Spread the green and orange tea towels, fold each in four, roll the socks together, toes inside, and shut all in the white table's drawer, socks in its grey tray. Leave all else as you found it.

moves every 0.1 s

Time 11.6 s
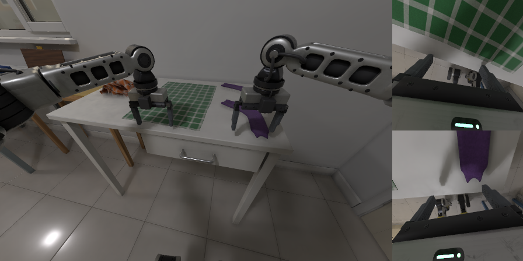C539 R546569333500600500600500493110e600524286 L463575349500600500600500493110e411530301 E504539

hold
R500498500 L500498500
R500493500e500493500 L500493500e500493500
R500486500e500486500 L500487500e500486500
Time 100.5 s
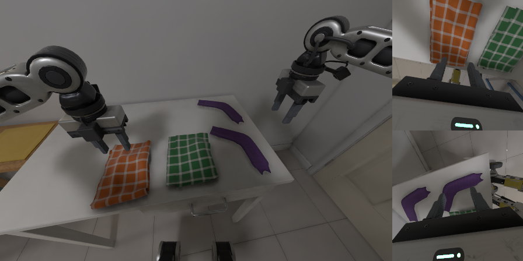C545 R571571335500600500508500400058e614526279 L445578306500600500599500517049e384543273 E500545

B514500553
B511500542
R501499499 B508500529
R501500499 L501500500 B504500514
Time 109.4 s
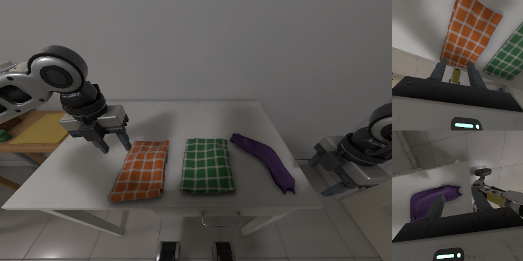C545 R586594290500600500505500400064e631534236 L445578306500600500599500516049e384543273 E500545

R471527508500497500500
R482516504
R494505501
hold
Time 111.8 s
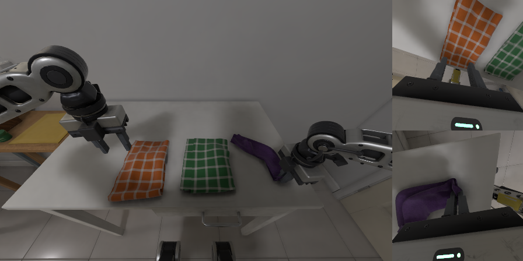C545 R576613301500600497508497400005e627541255 L445578306500600500599500516049e384543273 E500545

R499473515481500498500e486495536
R498475518477500498500
R498483523473500497500
R497492526472500497500
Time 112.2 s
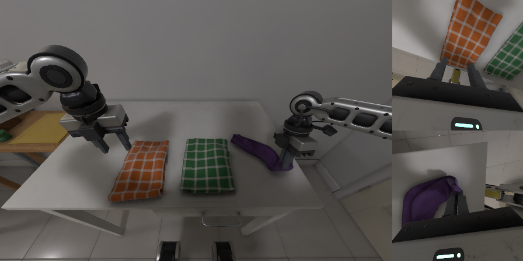C545 R576604308502595469508469405005e618540273 L445578306500600500599500516049e384543273 E500545

R497503526474499498500
R498512524478500498500e454508544
R498517520482500498500e455506535
R499517517487500498519e457508529
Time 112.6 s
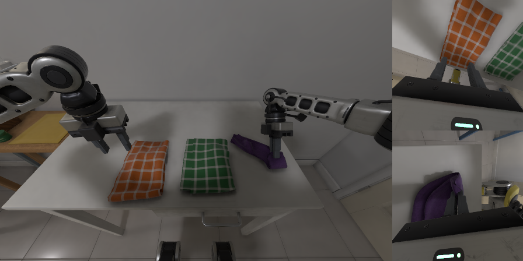C545 R574606318505577436507436423005e599544292 L445578306500600500599500516049e384543273 E500545

R500513510493500499500e472507517
hold
hold
R501499502
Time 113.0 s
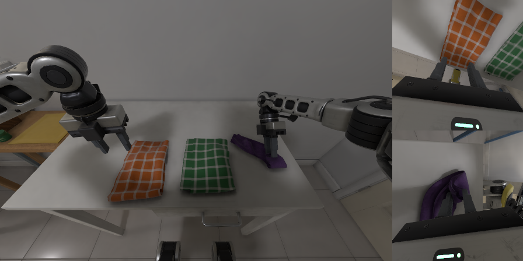C545 R574610322506570429507429430024e592546297 L445578306500600500599500516049e384543273 E500545

R500487514e488491508
R498474527e471483517
R498478522e475486513
R499491509
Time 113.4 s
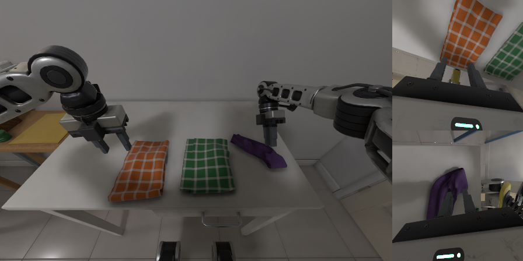C545 R574603330506571430506430429024e584541301 L446578306500600500599500517049e385543273 E500545

hold
hold
hold
R501498496507500500510
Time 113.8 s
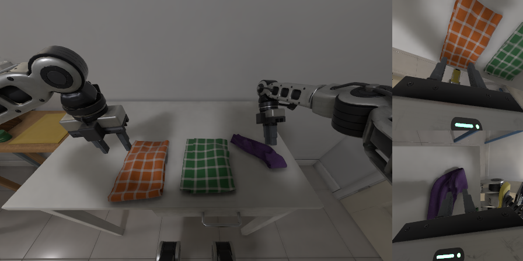C545 R574602330506571430506429429024e583541301 L445578306500600500599500516049e384543273 E500545

R502496491514500500500
R502493489517500501500
R501493489520500502509
R501492488524501502500
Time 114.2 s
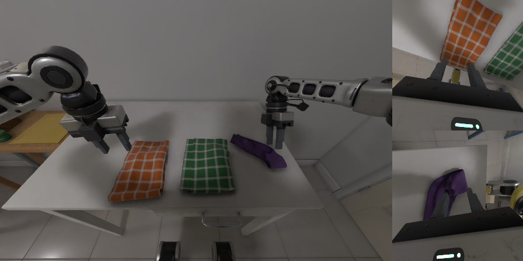C545 R574600326506586449507449414043e601532291 L445578306500600500599500516049e384543273 E500545

R502492485526501503505
R502496484528500503500
R502502484529500503500
R501507484529500503500
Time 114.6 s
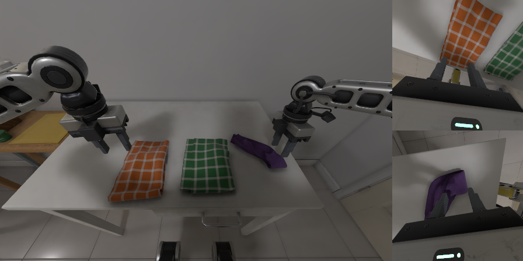C545 R576599319502599489507489401048e620529271 L445578306500600500599500516049e384543273 E500545

R501511484529500503500
R501513484530500502500
R500510486525500502500
R499504492513500502500
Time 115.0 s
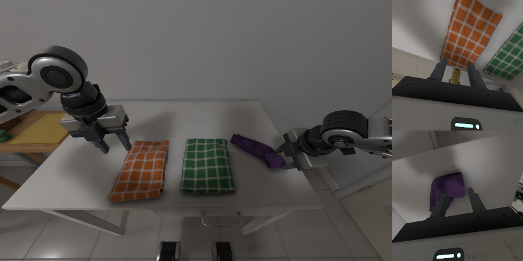C545 R576603313498595531506531405048e629534249 L445578306500600500599500516049e384543273 E500545

hold
hold
hold
R501516500
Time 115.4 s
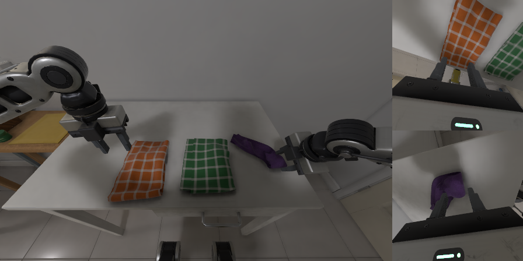C545 R576603312497594534506534406048e630534247 L445578306500600500599500516049e384543273 E500545

R501530500
R500526500
R500514500501499500488
R500506502
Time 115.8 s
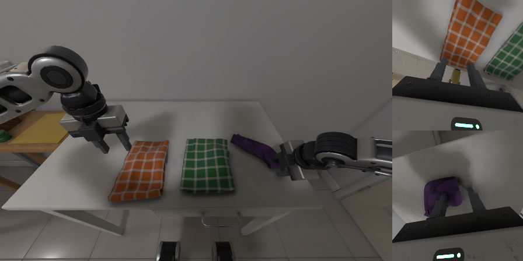C545 R576613312497594534506534406048e629536250 L445578306500600500599500516049e384543273 E500545

R500504507500500500484
R499504509
R499503508500500500490
R499504509501500500490
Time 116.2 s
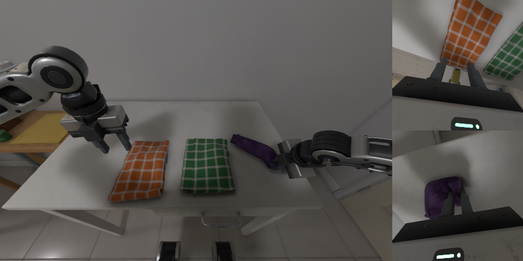C545 R576614315497594534507534406015e628536253 L445578306500600500599500516049e384543273 E500545

R499504507500500500493
R500504508501500500492e497498509
R500505510501500500492
R500504505500500500495
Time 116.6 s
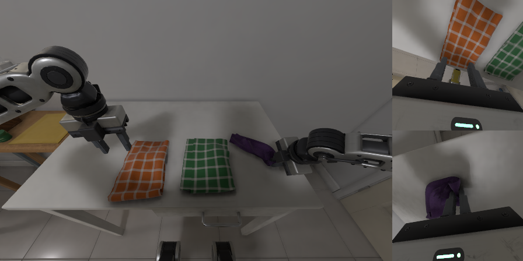C545 R576614318498594534507534406009e627535256 L445578306500600500599500516049e384543273 E500545

R500504502500500500495
hold
hold
hold
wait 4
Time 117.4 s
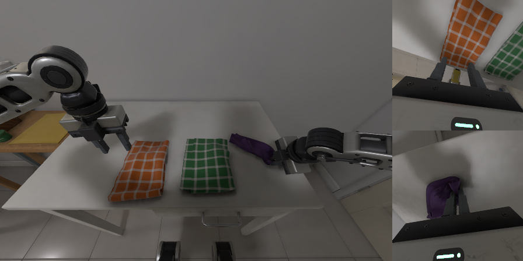C545 R575614318498594535507535407007e627535256 L445578306500600500599500516049e384543273 E500545

R499492502492496499500
R497480506485491497500
R494475509482486495500
R492476509481484494500
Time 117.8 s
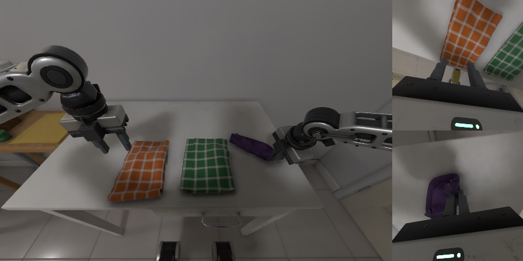C545 R574608320499598518520518404007e624532263 L445578306500600500599500516049e384543273 E500545

R490482510480482492500
R490488512480480491500
R490491512481479491500
R490493512481479491500
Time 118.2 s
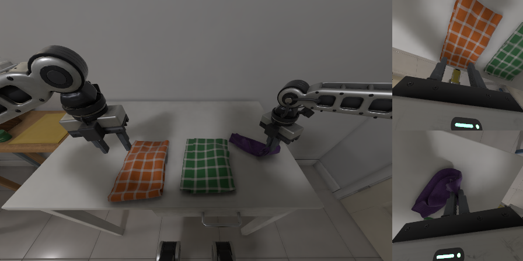C545 R570601325510599489547486413007e612527281 L445578306500600500599500516049e384543273 E500545

R490498512483479490500
R490504513486478488500e457498534
R490509514488477487500e455503531
R490511514488477486500e452508528
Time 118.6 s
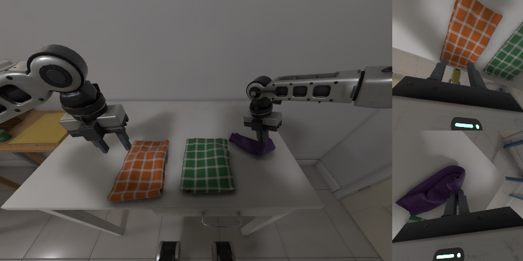C545 R565602331533591474567459438006e594527296 L445578306500600500599500516049e384543273 E500545

R490513513488478486500e453513523
R490513513490480487500e456515518
R491515510492482489500
R493516508495485490518
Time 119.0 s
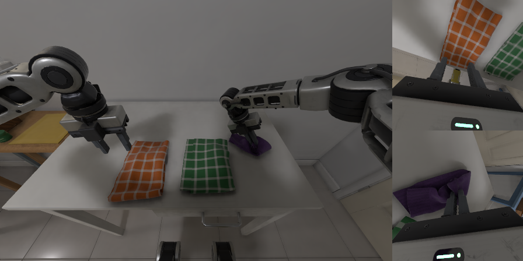C545 R561609336557578474571437468006e575534304 L445579306500600500599500516049e384543273 E500545

R496510505498492494500
hold
R500500500500499500500
R498498501
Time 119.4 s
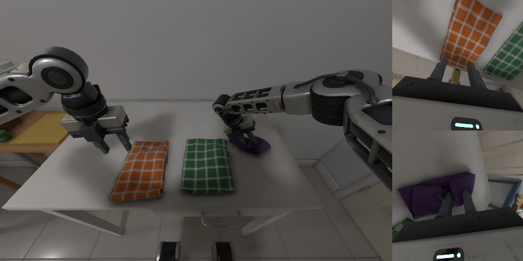C545 R560611337563574477570433475024e570536305 L445579306500600500599500516049e384543273 E500545

R487485505
R477472509
R481478507
R493492502
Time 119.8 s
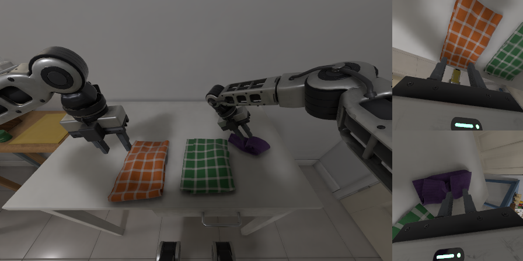C545 R553603340563574478570433475024e566533306 L445579306500600500599500516049e384543273 E500545

hold
hold
hold
R506497497508504507508
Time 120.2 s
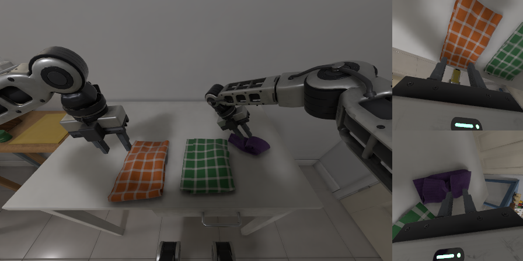C545 R553603340563574478570433475024e565533306 L445579306500600500599500516049e384543273 E500545

R512493494516508515516
R514490492519510518500
R512490492518511518506
R512492493517511519500
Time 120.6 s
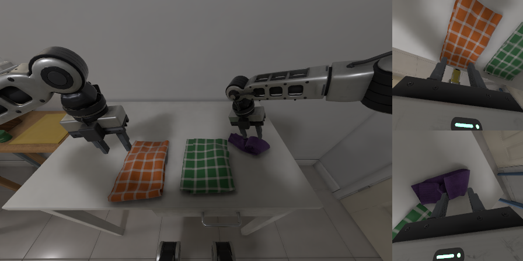C545 R558599337541591492578460451046e588525299 L445579306500600500599500516049e384543273 E500545

R513495493516511520500
R512500492514511520500
R512505492513512520500
R512509492513512521500
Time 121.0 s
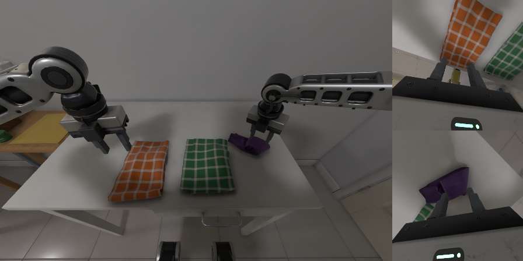C545 R564599334512599509574497433046e610526284 L445579306500600500599500516049e384543273 E500545

R512510492512512521500
R512511492511511522500
R511510493510510521500
R507506496506506513500
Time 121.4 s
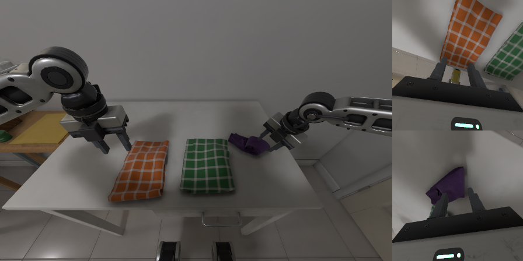C545 R569603330484595526557531424046e624532264 L445579306500600500599500516049e384543273 E500545

R502502499
hold
hold
R501516500
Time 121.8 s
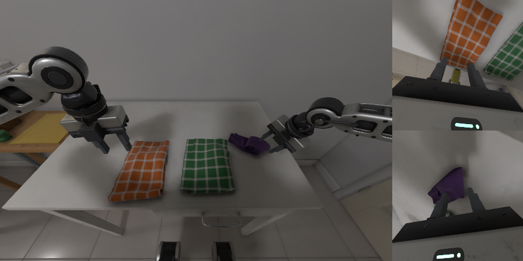C545 R569604330480594528554534423046e625533262 L445579306500600500599500516049e384543273 E500545

R500530500
R500526500
R500514500500501500490e498501505
R498506502
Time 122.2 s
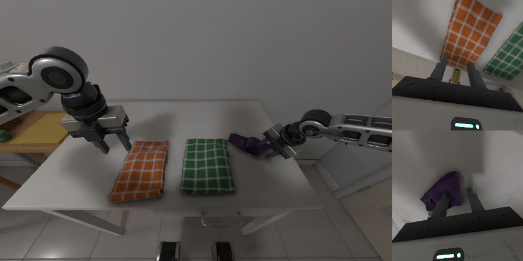C545 R569613330480594528554534423044e624535264 L445579306500600500599500516049e384543273 E500545

R497503505500500500488
R495504507
R496504506500500500490
R495505507501500500490
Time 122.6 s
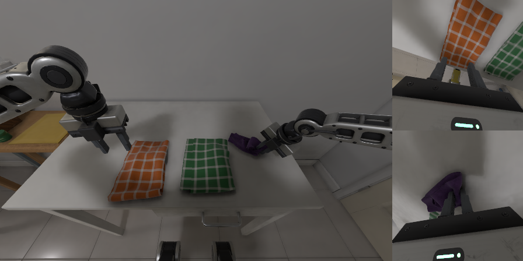C545 R568614332481594528554534423015e622535267 L445578306500600500599500516049e384543273 E500545

R496505505500500500492
R497505505499500500492
R498506504499500500495
R499506502
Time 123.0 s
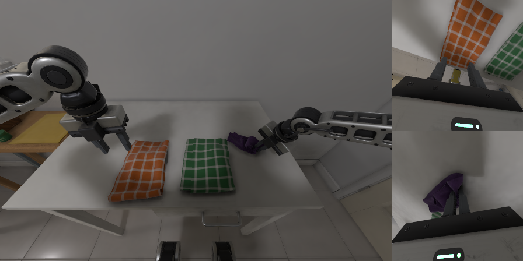C545 R566614335480594529554535424007e621535269 L445578306500600500599500516049e384543273 E500545

hold
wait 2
R502505497
R513502487
R523497477498500499500
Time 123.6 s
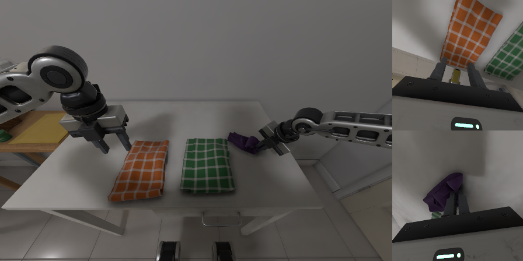C545 R566614334480593529554536424007e623535267 L445578306500600500599500516049e384543273 E500545

R520487479493496494500
R507478489488492490500
R494476499485488485500
R488478505484484482500
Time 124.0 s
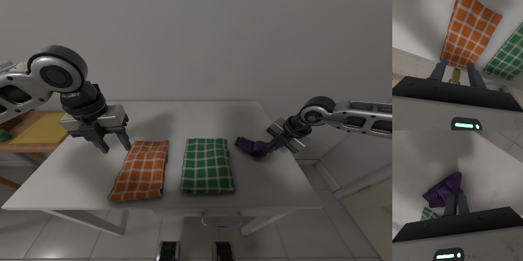C545 R572606328491599514565516426006e622531268 L445578306500600500599500516049e384543273 E500545

R484483508484482481500e463481551
R483487509485481480500
R483491509485481480500
R482495509486481480500
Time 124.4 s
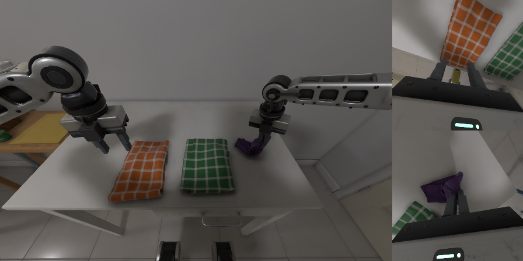C545 R565600331519598492583480448006e604525289 L445578306500600500599500516049e384543273 E500545

R481502509489479480500
R480508510492478480500
R481512510494479480500
R481514510494480481500
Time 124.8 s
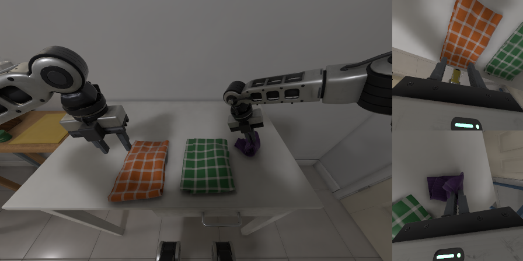C545 R556603336550586490583449479006e581527302 L445578306500600500599500516049e384543273 E500545

R484517508496483484500
R488518506498487488518
R494511503499492493500
R498504501500497498500
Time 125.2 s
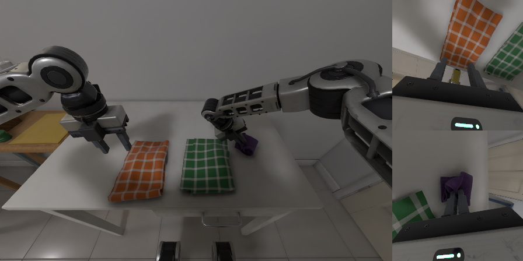C545 R551609338567574497574433498006e567532306 L445578306500600500599500516049e384543273 E500545

hold
hold
hold
R497497501
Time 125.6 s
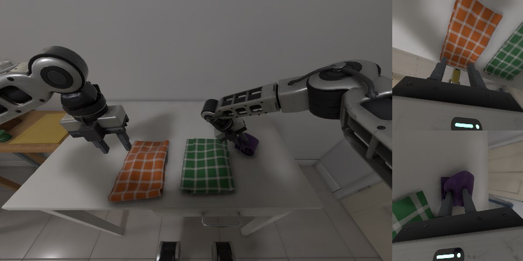C545 R551609338567574498574433498024e567532306 L445578306500600500599500516049e384543273 E500545

R485484501
R475472501
R481478500
hold
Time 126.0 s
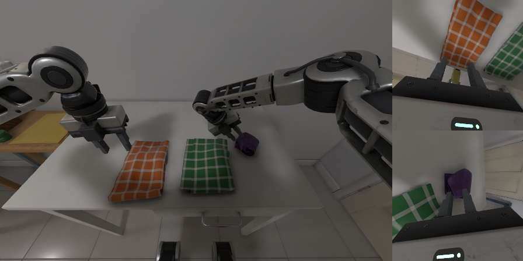C545 R544601339567574498574433497024e563529306 L445578306500600500599500516049e384543273 E500545

R500500500
R500501500
hold
hold
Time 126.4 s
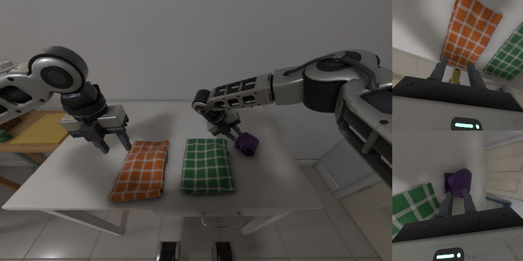C545 R544601339567574498574433497024e562529306 L445578306500600500599500516049e384543273 E500545

hold
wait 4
R506499500504505510521
R512497499508510520540
R515496499509513524524
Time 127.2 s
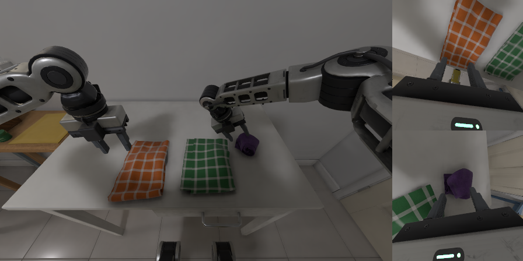C545 R546601338555583498583445488064e572526304 L445578306500600500599500516049e384543273 E500545

R514496499508514524521
R513496499506514524500
R513495499505514525521
R513494499504515524500
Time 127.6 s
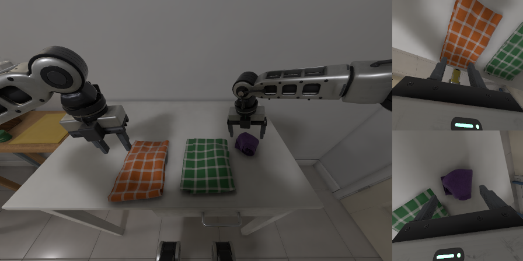C545 R551599338526597499592475468099e595526296 L445578306500600500599500516049e384543273 E500545

R512495499502514522500
R508497500501508514500
R503499500
hold
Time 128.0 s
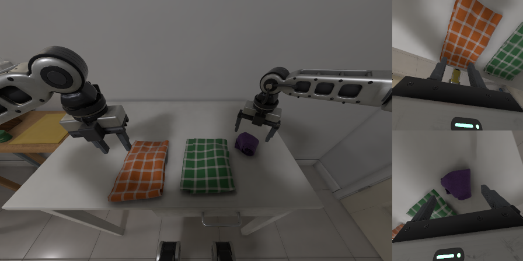C545 R555597338500600500589500454106e605528288 L445578306500600500599500516049e384543273 E500545

hold
R500517500500501500500e498504502
R500533500e496509504
R500538500e495514505
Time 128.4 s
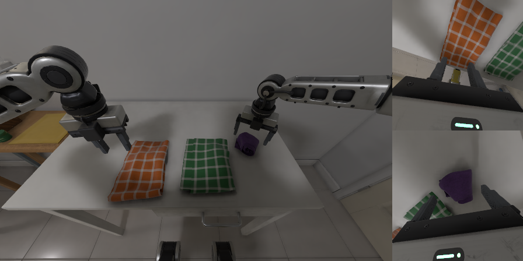C545 R555602338500600500588500453106e604529289 L445578306500600500599500516049e384543273 E500545

R500534500
R500525500
R500515500500500500478
R502507499
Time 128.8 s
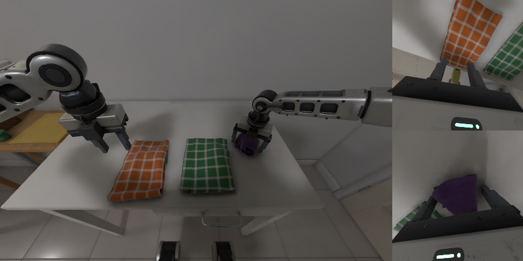C545 R555615338500600500588500453098e603534290 L445578306500600500599500516049e384543273 E500545

R503502499500499500465
R502501499
R499501500500500500490
R498501501500501500490
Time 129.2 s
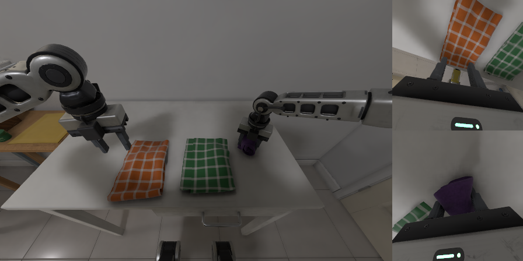C545 R556615338500600500589500454054e603534290 L445578306500600500599500516049e384543273 E500545

R497501502500500500490
R496501502500500500490
R497501501500500500490
R499501500500500500490
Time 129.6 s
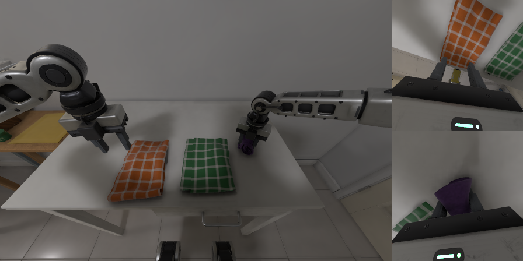C545 R555615338500600500588500453042e602534291 L445578306500600500599500516049e384543273 E500545

R499499500500500500490
R500487500500500500490
R501472500500500500490
R501465500501500500492
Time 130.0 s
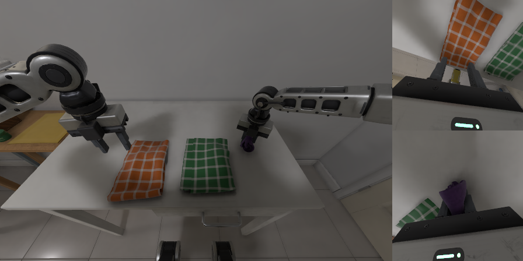C545 R555611338500600500588500453024e603532290 L445578306500600500599500516049e384543273 E500545

R501465499
R501466499500500500490
R501468500499500500490
R501481500499500500503
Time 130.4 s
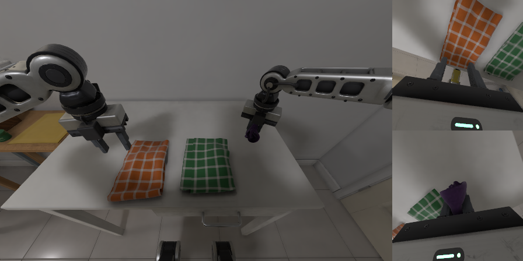C545 R555596338500600501588500453017e605526288 L445578306500600500599500516049e384543273 E500545

hold
R500500500500500500497
hold
R500500500
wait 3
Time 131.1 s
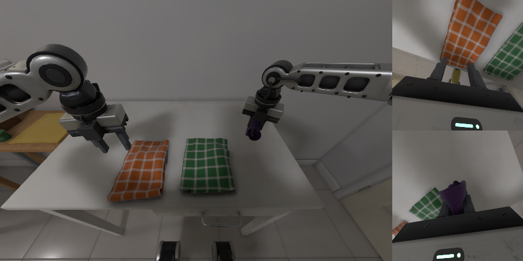C545 R555593338500600500588500453021e605525288 L445578306500600500599500516049e384543273 E500545

B499500499
B498500498
B496500496
B495500494
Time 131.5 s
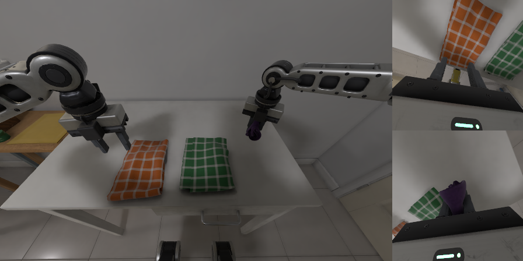C545 R555593338500600500588500453021e606525288 L445578306500600500599500516049e384543273 E500545

B493500492
B492500491
B491500490
B491500490
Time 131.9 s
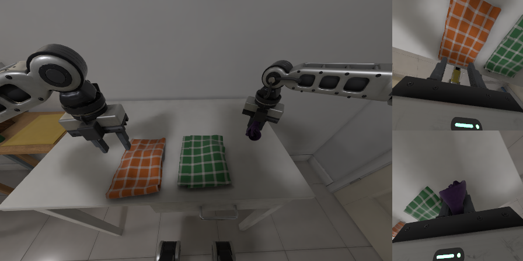C545 R555593338500600500588500453021e605525289 L445578306500600500599500516049e384543273 E500545

B490500489
B490500489
B490500489
B490500489
